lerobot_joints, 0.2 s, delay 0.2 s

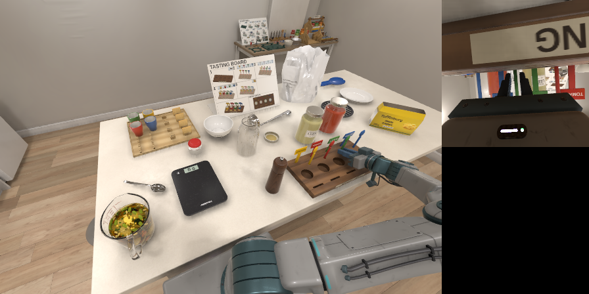R joints 113 68 50 80 33 41 69, 319 -624 44, 91 -8 -40, 9 100 0, 18. Torso joints 536. Base. Head -24 44. Camera -1 116 642, 66 -29 -69, -41 -91 0
{"j1.pos": 112.9, "j2.pos": 67.8, "j3.pos": 50.0, "j4.pos": 79.7, "j5.pos": 32.6, "j6.pos": 41.2, "j7.pos": 69.3, "grip.pos": 16, "t1.pos": 536.1, "forward.pos": 0.0, "left.pos": 0.0, "turn_left.pos": 0.0, "pan.pos": -24.0, "tilt.pos": 44.0}

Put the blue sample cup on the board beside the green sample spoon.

{"j1.pos": 113.5, "j2.pos": 67.3, "j3.pos": 49.9, "j4.pos": 80.0, "j5.pos": 32.6, "j6.pos": 41.7, "j7.pos": 69.3, "grip.pos": 16, "t1.pos": 536.2, "forward.pos": 0.0, "left.pos": -0.1, "turn_left.pos": 0.0, "pan.pos": -23.9, "tilt.pos": 43.9}
